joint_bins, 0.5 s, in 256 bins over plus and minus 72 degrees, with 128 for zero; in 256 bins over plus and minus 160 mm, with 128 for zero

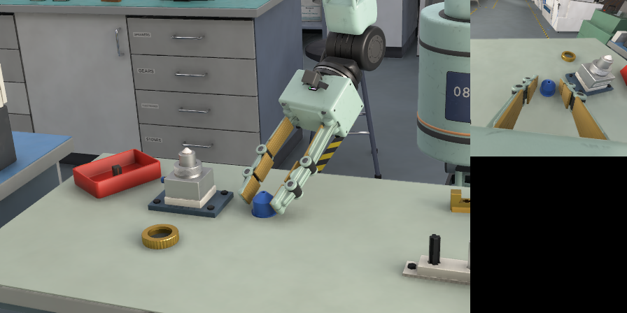R joints 21 55 136 -1 -67 0, 766 -276 34, 77 -28 -57, -34 -94 0, 60. Torso joints 156. Camera 1909 165 608, -85 -37 -38, -37 93 -6

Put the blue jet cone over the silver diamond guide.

128 128 128 128 128 128 46 128
